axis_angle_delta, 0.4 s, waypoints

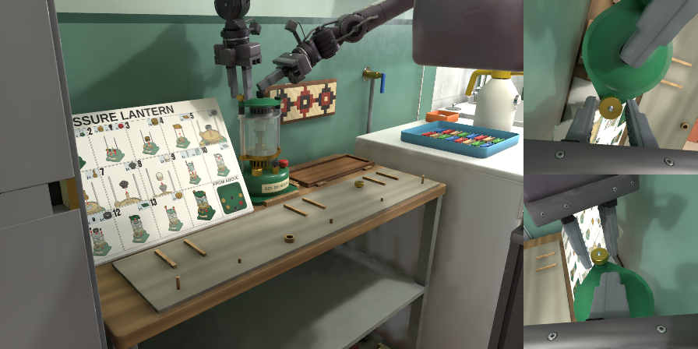R 585 27 291, 25 84 -49, 96 -28 0, 0. L 588 94 276, 3 -12 -99, -98 -21 0, 32. Base. Camera -243 740 433, 72 -61 -33, -65 -76 0

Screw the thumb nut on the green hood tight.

right position: -0.1 -0.3 -0.6; rotation: -0.86 0.35 -0.36 0.7
left position: 0.0 0.0 0.0; rotation: 0.00 0.00 1.00 52.9
base: 0.0 0.0 0.0
